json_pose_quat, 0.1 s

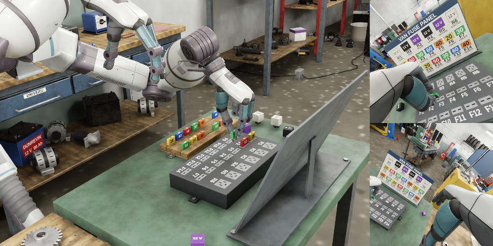R 653 69 365, 0 0 -100, 100 0 0, 119, tips 21 -14 152, 30 130 154, 6 130 155. L 727 373 112, 1 0 -100, -100 -8 -1, 0, tips 21 -44 153, 25 -67 155, 9 -55 79. Base. Camera 1252 -545 620, -55 72 -42, 81 59 -5
{"right": {"position": [0.653, 0.069, 0.365], "rotation": [0.001, -0.707, -0.707, 0.001], "gripper": 0.119, "thumb": [0.021, -0.014, 0.152], "index": [0.030, 0.130, 0.154], "middle": [0.006, 0.130, 0.155]}, "left": {"position": [0.727, 0.373, 0.112], "rotation": [0.005, -0.736, 0.677, -0.005], "gripper": 0.000, "thumb": [0.021, -0.044, 0.153], "index": [0.025, -0.067, 0.155], "middle": [0.009, -0.055, 0.079]}, "base": [0.000, 0.000, 0.000]}

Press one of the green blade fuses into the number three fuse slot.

{"right": {"position": [0.652, 0.069, 0.365]}, "left": {"position": [0.730, 0.370, 0.099], "rotation": [0.007, -0.735, 0.677, -0.008], "thumb": [0.024, -0.059, 0.148], "index": [0.028, -0.052, 0.149]}}
